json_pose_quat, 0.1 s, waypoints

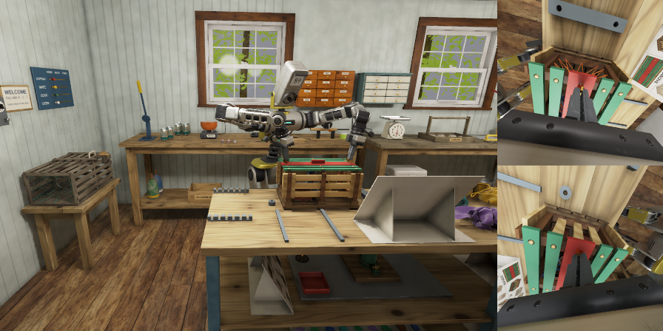R 419 -182 1053, -4 27 -96, -99 -16 -1, 3. L 537 130 1059, -6 -17 -98, 93 -36 0, 3. Base. Camera 1565 -887 1403, -88 38 -28, 40 92 1
{"right": {"position": [0.419, -0.182, 1.053], "rotation": [0.090, -0.753, 0.644, 0.101], "gripper": 0.003}, "left": {"position": [0.537, 0.130, 1.059], "rotation": [0.051, 0.821, 0.563, -0.072], "gripper": 0.003}, "base": [0.000, 0.000, 0.000]}

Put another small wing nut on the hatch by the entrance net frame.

{"right": {"position": [0.420, -0.181, 1.051], "rotation": [0.089, -0.754, 0.643, 0.101], "gripper": 0.000}, "left": {"position": [0.537, 0.130, 1.052], "rotation": [0.050, 0.819, 0.567, -0.072], "gripper": 0.000}, "base": [0.000, 0.000, -0.001]}
